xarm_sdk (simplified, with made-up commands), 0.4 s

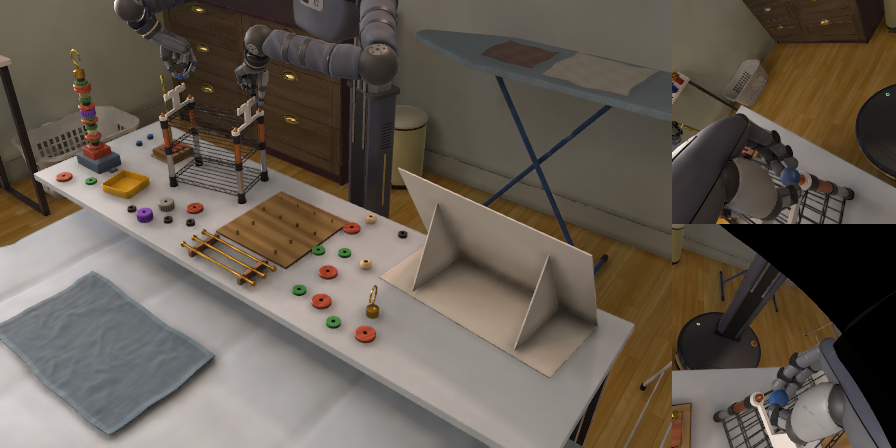R 521 -69 295, 0 0 -100, -95 33 0, 12, tips 16 35 123, 23 63 125, 6 62 124, -10 43 56, -22 42 51. L 380 130 251, 2 4 -100, 22 97 4, 13, tips 15 -31 125, 24 -59 126, 6 -61 124, -10 -41 61, -21 -41 55. Base. Camera 1143 1618 982, -47 -68 -57, -83 56 0
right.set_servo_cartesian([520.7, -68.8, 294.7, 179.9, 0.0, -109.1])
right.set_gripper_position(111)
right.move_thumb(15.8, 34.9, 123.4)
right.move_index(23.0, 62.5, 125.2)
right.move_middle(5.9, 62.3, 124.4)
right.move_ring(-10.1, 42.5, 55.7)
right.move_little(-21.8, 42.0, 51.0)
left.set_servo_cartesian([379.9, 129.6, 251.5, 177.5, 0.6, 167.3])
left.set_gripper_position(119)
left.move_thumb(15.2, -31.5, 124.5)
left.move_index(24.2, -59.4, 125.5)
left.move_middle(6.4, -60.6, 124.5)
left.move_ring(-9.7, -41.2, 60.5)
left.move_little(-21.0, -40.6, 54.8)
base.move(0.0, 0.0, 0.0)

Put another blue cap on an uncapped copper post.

right.set_servo_cartesian([502.6, -60.7, 260.9, 179.5, -0.1, -103.1])
right.set_gripper_position(0)
right.move_thumb(16.5, 45.0, 120.1)
right.move_index(22.6, 58.1, 123.6)
right.move_middle(5.8, 56.8, 122.3)
right.move_ring(-10.4, 42.1, 55.9)
right.move_little(-21.2, 41.1, 51.6)
left.set_servo_cartesian([379.5, 129.0, 251.5, 177.5, 0.6, 167.3])
left.set_gripper_position(0)
left.move_thumb(15.3, -35.8, 123.5)
left.move_index(23.1, -56.7, 124.7)
left.move_middle(6.3, -57.7, 123.6)
left.move_ring(-9.8, -41.2, 60.0)
left.move_little(-20.6, -40.6, 54.9)
